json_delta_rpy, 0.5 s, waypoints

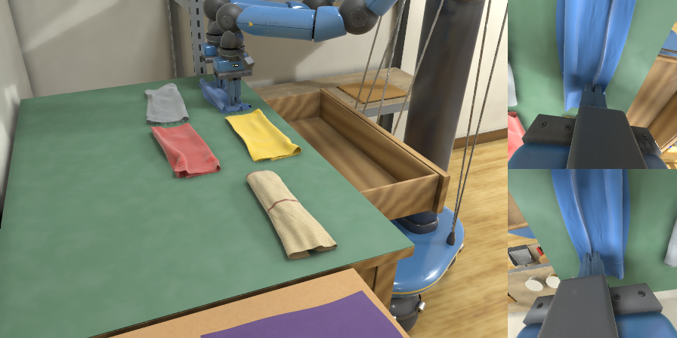R 524 -221 815, 0 0 -100, 100 -3 0, 4. L 531 -73 815, 0 0 -100, -100 3 0, 4. Base. Camera 919 1103 1312, -31 -81 -50, -93 36 -2

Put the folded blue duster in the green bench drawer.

{"right": {"position": {"x": 1.3, "y": -0.5, "z": 19.0}, "rotation": {"roll": 0.5, "pitch": -0.1, "yaw": -0.5}, "grip": 0.00}, "left": {"position": {"x": 0.4, "y": 0.1, "z": 18.3}, "rotation": {"roll": 0.6, "pitch": -0.1, "yaw": -0.5}, "grip": 0.00}, "base": {"forward": 0.2, "left": 0.0, "turn_left": 0.0}}
